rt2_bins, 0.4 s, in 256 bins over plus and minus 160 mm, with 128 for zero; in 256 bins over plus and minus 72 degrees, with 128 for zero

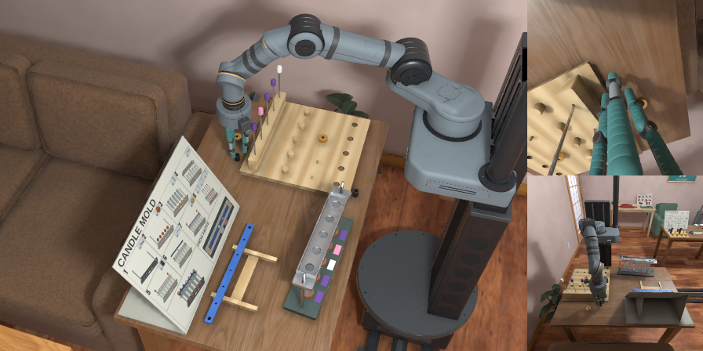R 653 34 49, -1 0 -100, 97 26 0, 31. Base. Camera 241 1234 1498, 16 -60 -78, -97 -25 -1

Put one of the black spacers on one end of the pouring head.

0 128 128 126 128 128 128 193 128 128 128
